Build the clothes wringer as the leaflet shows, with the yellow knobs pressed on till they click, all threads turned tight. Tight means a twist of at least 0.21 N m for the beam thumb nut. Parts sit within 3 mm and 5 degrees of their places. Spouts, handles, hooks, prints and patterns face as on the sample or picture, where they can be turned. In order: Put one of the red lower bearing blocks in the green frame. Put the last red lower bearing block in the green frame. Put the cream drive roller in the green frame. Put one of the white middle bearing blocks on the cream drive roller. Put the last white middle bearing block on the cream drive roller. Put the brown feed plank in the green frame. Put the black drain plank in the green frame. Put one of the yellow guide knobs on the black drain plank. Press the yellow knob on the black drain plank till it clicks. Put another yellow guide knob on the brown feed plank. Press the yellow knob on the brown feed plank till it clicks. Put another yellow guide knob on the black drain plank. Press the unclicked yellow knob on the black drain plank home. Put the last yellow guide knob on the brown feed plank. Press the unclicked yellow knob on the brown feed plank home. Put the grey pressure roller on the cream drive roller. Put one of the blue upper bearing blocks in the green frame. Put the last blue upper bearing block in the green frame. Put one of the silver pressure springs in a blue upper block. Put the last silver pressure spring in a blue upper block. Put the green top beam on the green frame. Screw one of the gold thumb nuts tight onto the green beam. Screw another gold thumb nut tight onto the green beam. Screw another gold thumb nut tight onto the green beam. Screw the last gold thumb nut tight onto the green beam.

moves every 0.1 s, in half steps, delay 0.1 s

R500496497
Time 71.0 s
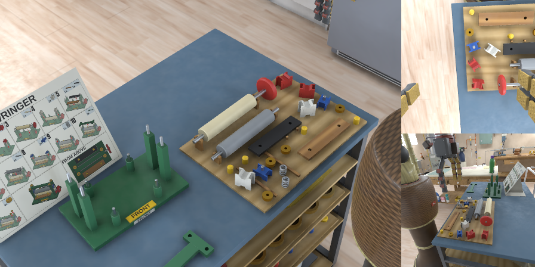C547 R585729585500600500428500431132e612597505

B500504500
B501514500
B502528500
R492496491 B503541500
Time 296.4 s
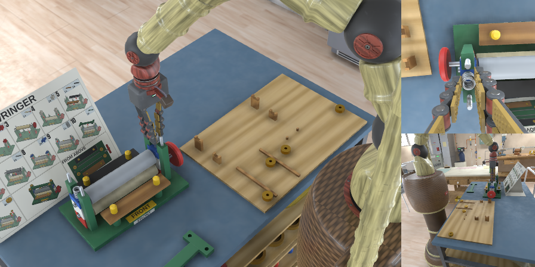C547 R455771512500600500424500435018e521629472

R503508500
R503510500
R503514500
R506516501
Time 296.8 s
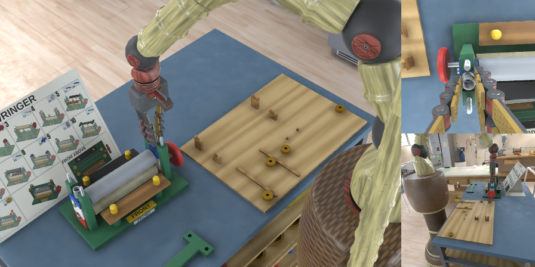C547 R455773512500600500424500435018e520630473

hold
hold
hold
R506498501500500500527
hold
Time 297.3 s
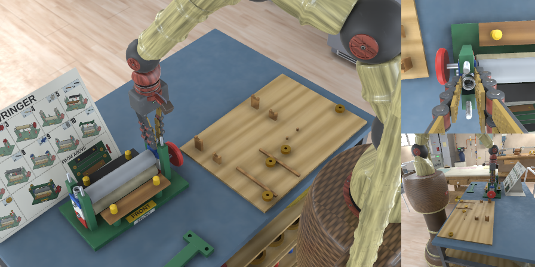C547 R455775512500600500424500435018e520632473

hold
hold
R506496501
hold
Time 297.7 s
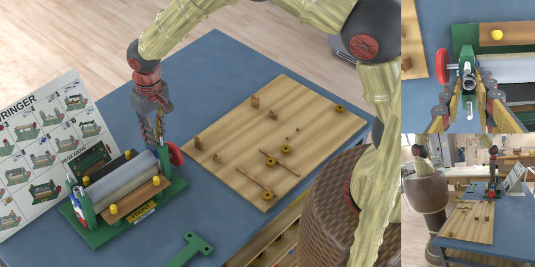C547 R455776512500600499424499435023e520632474

hold
hold
R503494500
R503482500
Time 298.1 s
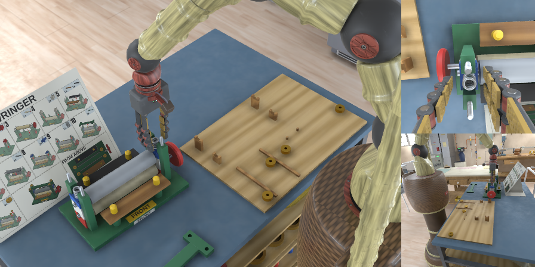C547 R455776512500600500424500435046e520632473

R503462500
R504436499
R505418493500498500500
R508424465500490500500
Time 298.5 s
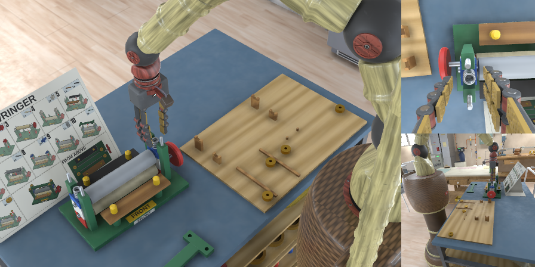C547 R455766512500600500424500435046e524625471

R510448433500480500500
R514490409500464500500
R515526401499450498500
R515546401499440498500
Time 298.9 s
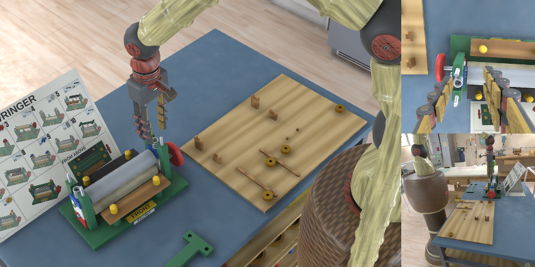C547 R458759497499600500439500421046e527619461

R514546406500434500500
R517544409498432501500
R517542412498430501500
R516540415498430501500
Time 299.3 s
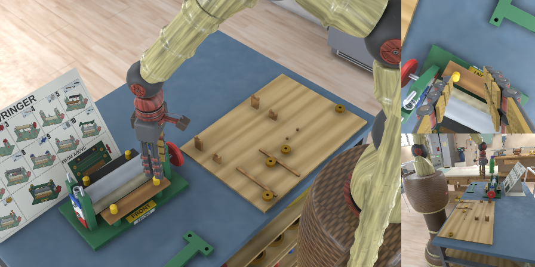C547 R460769479500600501477501403046e525620455

R515540413499432498500
R515542411499432498500
R516544408498432501500
R517548407498436501500
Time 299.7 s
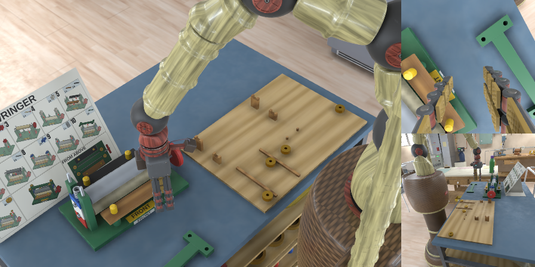C547 R463780458501600501534501406046e520625444

R517550407498440501500
R515556413497450500500
R512558426497464500500
R509552454498482501500
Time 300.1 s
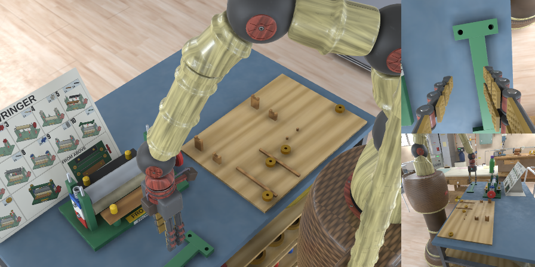C547 R465790441501600501566500425046e516629437

R506542479
R503522495498500501500
hold
hold
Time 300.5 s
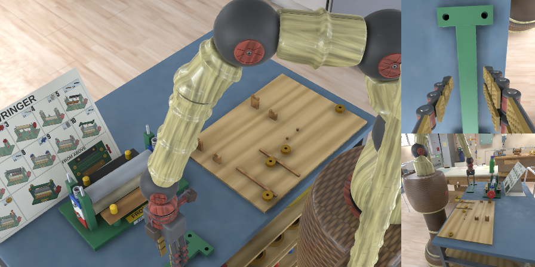C547 R466800434500600500572500431046e511636433

hold
hold
hold
hold
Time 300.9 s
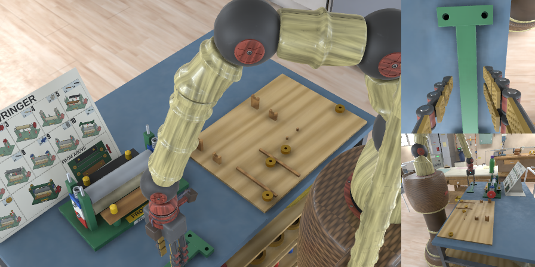C547 R466799434500600500572500431046e511636433

hold
hold
R502512499
R502528499
R503538497
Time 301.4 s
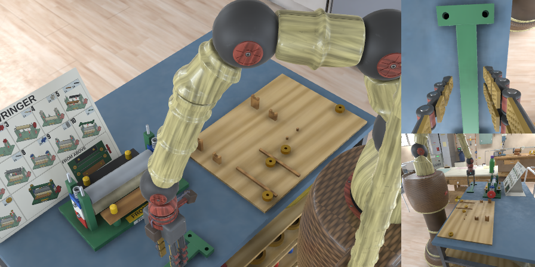C547 R466802434500600500572500431046e511637433

R502536499
R503528500
R503518500
R503506500500500503500
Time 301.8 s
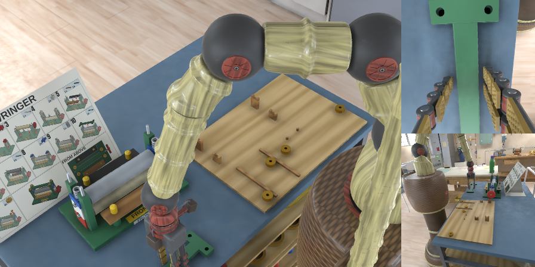C547 R466809434501600500572500431046e507643433

hold
hold
hold
R502498499500500500476
hold
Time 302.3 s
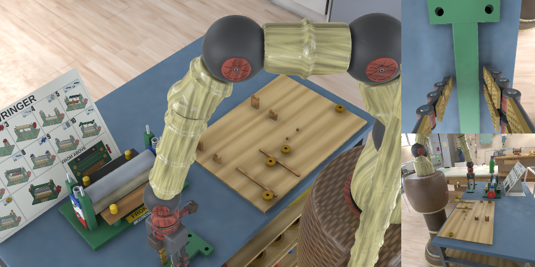C547 R466810434500600500572500431046e506644433

hold
R503496500
hold
hold
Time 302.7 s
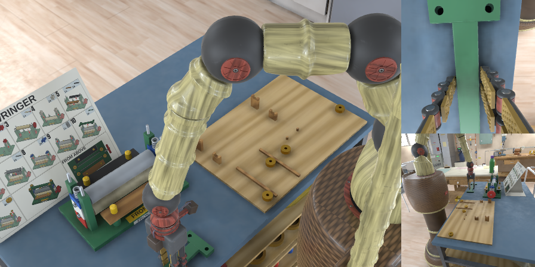C547 R466810434500600500572500431032e506644433

hold
hold
hold
hold
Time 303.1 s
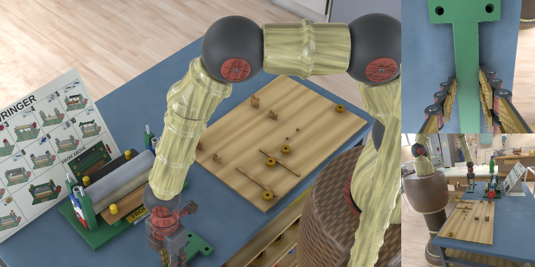C547 R466810434500600500572500431031e506644433

R503494500
R503484500
R503468500
R500442500
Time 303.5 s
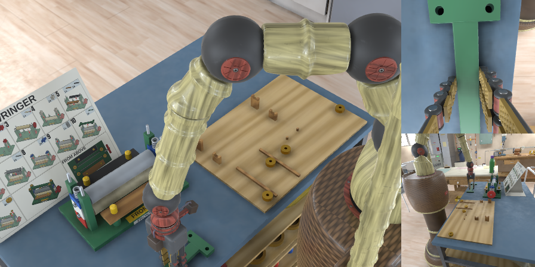C547 R466809434500600500572500431031e508642433

R500420500
R498402507
R495396517
R485402538
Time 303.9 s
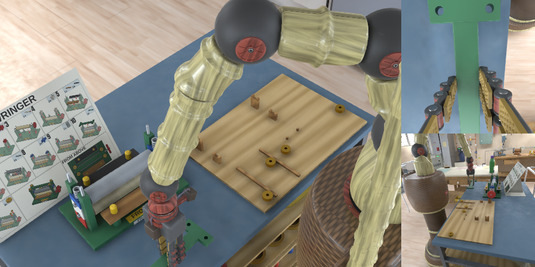C547 R466795434500600500572501431031e514633433

R474414557500504500500
R466430576
R463440584500506500500
R462446587
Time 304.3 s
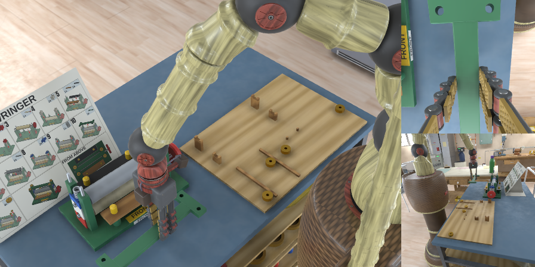C547 R461778445500600500571500430031e521623439

R462446587501506502500
R463446589501506502500
R463446589500506503500
R462448587500504503500
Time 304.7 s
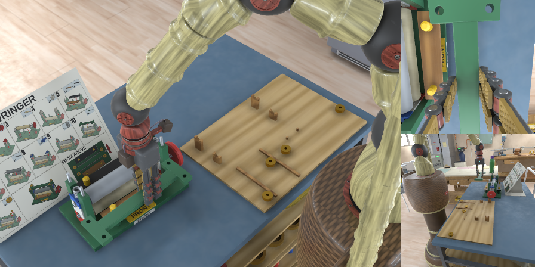C547 R452768464501600500568500427031e521621448

R462448587501504502500
R462450590501504502500
R462458587501504502500
R468482578
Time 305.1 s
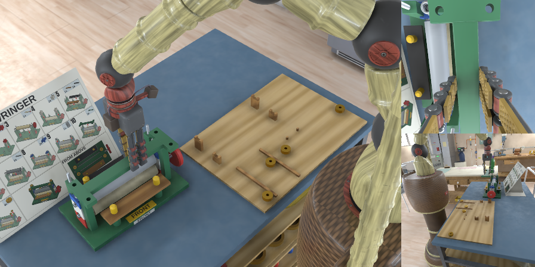C547 R442757485500600500566500425031e519622458

R475504561501502502500
R488522536
R497522513
R504514499
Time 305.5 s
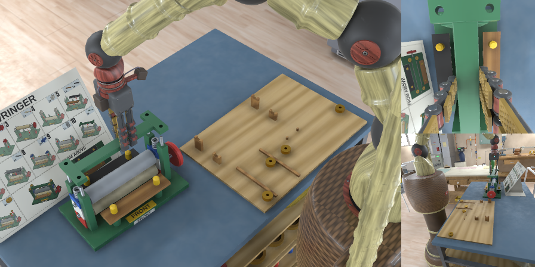C547 R437760497501600500565500424031e515628463

hold
hold
R503492500498500501500
R503494500
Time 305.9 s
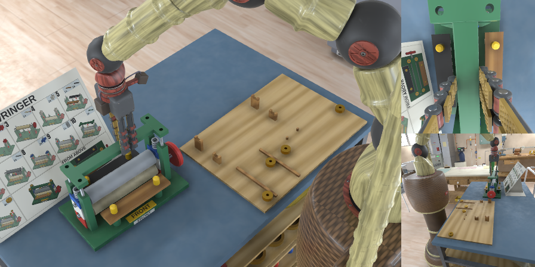C547 R437761496500600501565500424031e515628463

hold
R502496499
R500500497
R502500496
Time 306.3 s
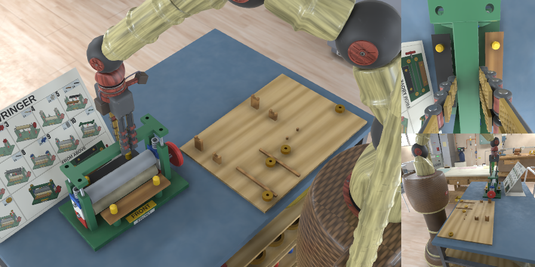C547 R437762497500600500565500424031e515628463

R503498497
R504498499
R503500500
R503502500
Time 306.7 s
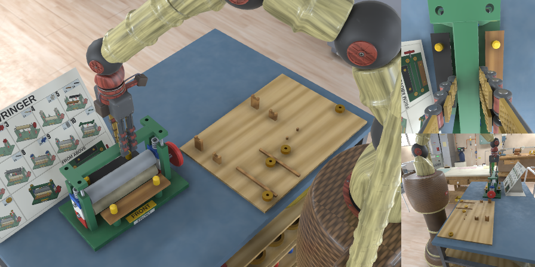C547 R437763496500600501565500424031e514629463

R503502500
hold
hold
hold
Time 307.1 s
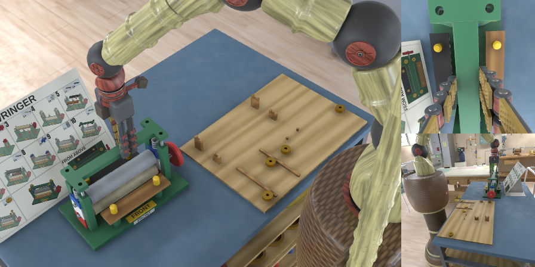C547 R437765496500600500565500424031e513630464

hold
hold
hold
R503506500
R504516499
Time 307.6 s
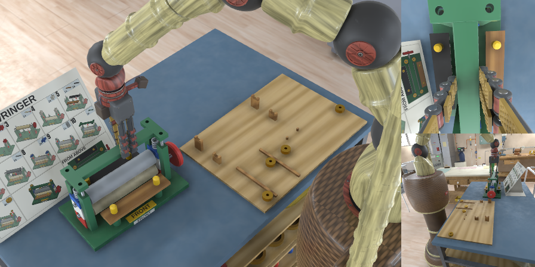C547 R437765496500600501565500424031e513630464

R504522499
R503518500
R504512499
R504506499
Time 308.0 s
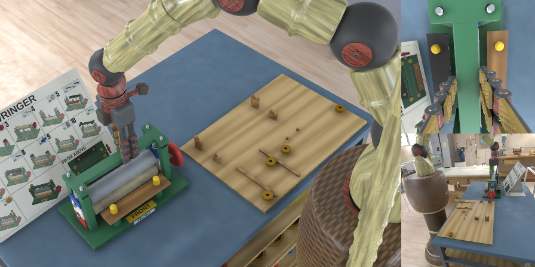C547 R437771496501600500565500424031e512633464

R504500499
hold
hold
R503492500
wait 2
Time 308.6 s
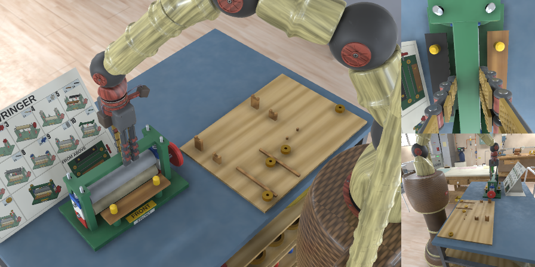C547 R437772496500600500565500424031e511634465

hold
hold
hold
R503494500500500500512
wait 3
R504496499
hold
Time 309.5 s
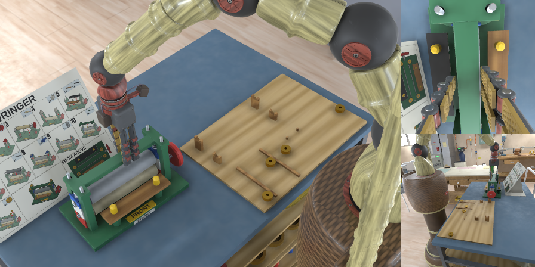C547 R437771496500600500565500424041e511634465

hold
hold
R504488499
R504472499
R503446500
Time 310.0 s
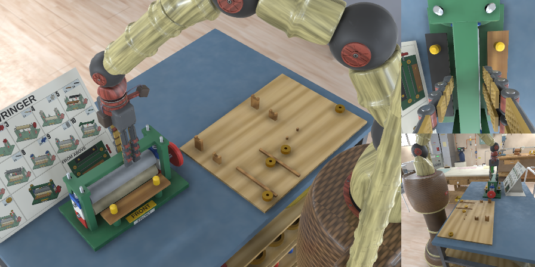C547 R437771496500600500565500424043e512633464

R504422502
R523414507
R559428516
R593466526
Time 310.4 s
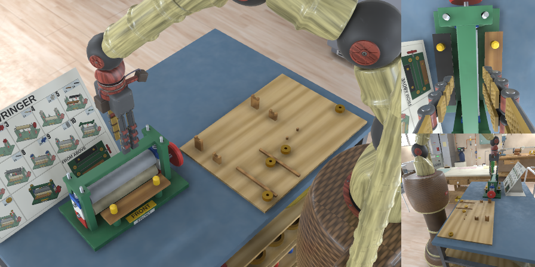C547 R438758497500600501565500424043e517625463

R610510532
R617540534499498498500
R616550535
R616548532500498500500
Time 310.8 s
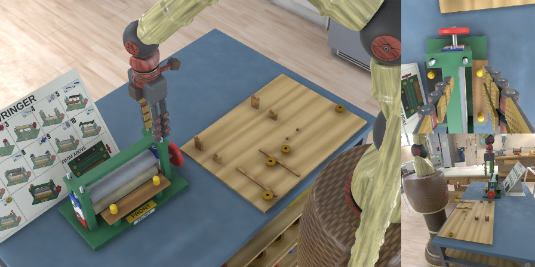C547 R460758503500600500565500424043e529618465

R619548533
R619546533502498499500
R620546534
R617546534502498499500
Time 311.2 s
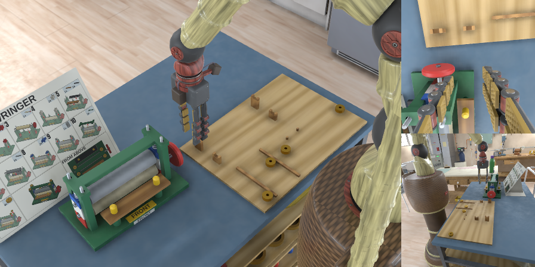C547 R484769510499600500566500425043e537618470

R619548533500498500500
R617548534
R619548535500498497500
R619548533500498497500
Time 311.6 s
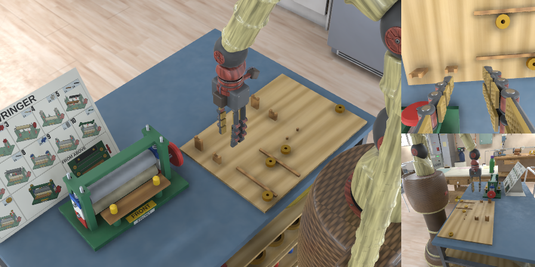C547 R509779518499600500567501426043e546620479

R617548534502498499500
R613546532
R606540530
R588534524
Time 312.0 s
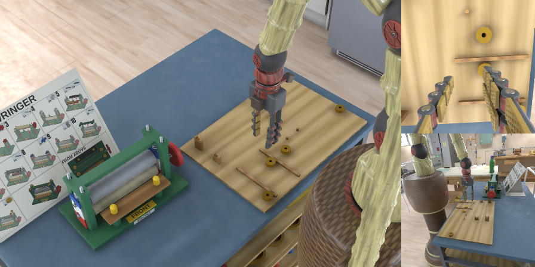C547 R533790525499600500569500427043e555625489

R561524518
R534512511
R514504504
hold
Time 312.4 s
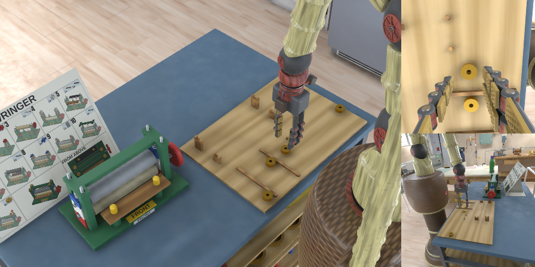C547 R548796529499600500568500427043e562629495

hold
R500496497
R500496497500498500500
R500500497
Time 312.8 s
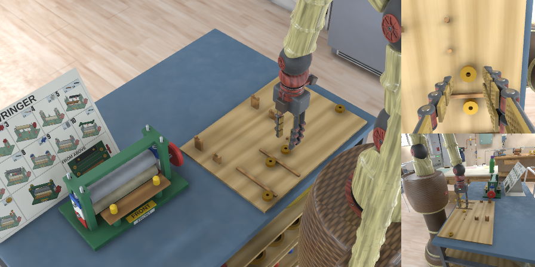C547 R548796529500600500569500427043e562629495

R500512497500500500500
R500528497
R502538499
R502538499
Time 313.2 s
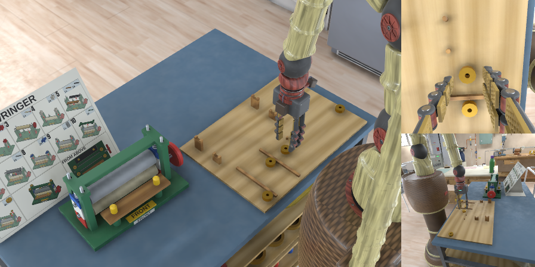C547 R548801529500600500569500428043e561634499

R500528497
R500518497
R500506497
R502500496
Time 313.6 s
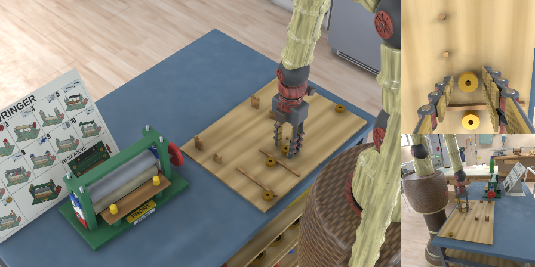C547 R548807529500600500569500427043e560638501

hold
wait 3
R499498498
R497498497
hold
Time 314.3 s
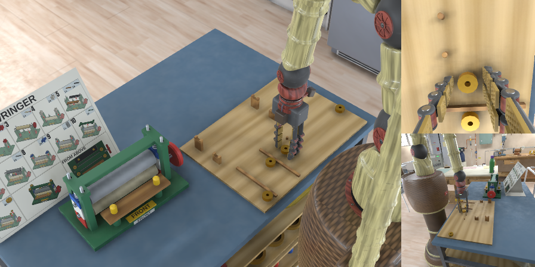C547 R548807529500600500569500427043e560638501

hold
hold
R502498499500500500476
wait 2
R500496497
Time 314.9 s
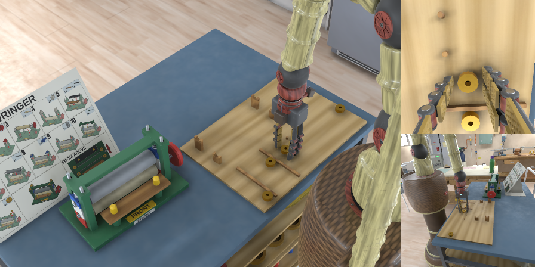C547 R547807529500600500569500427043e559638501

hold
hold
hold
hold
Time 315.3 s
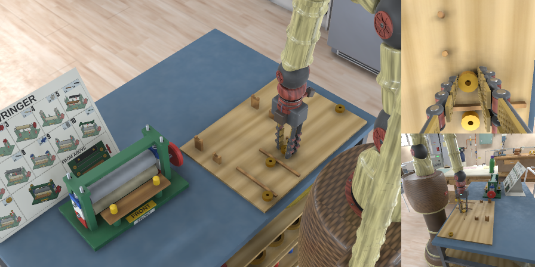C547 R547807529500600500569500427028e559638501

hold
hold
hold
hold
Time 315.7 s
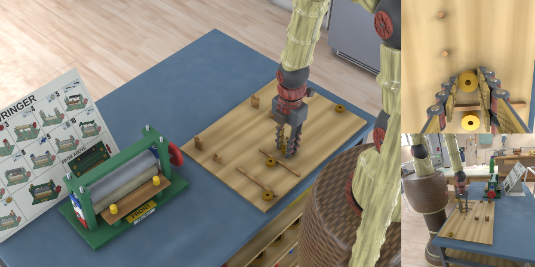C547 R547807529500600500569500428027e559638501

R502490499
R502478499
R499456498
R493434495
